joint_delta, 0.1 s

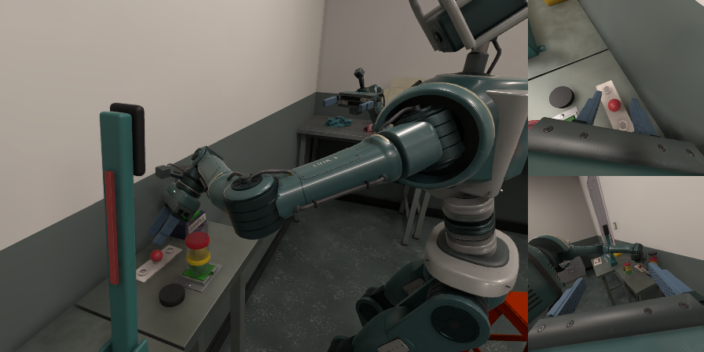R joints 24 20 7 130 -74 85 -25, 346 -98 1163, 5 100 -7, 100 -5 -1, 110. L joints 60 53 -69 87 -148 99 97, 523 464 899, 15 66 -74, 93 -35 -12, 50. Torso joints 402. Base. Camera -34 788 1301, 56 -74 -38, -79 -62 4

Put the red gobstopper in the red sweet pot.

R499500500500500500500500 L500501485503498496608500
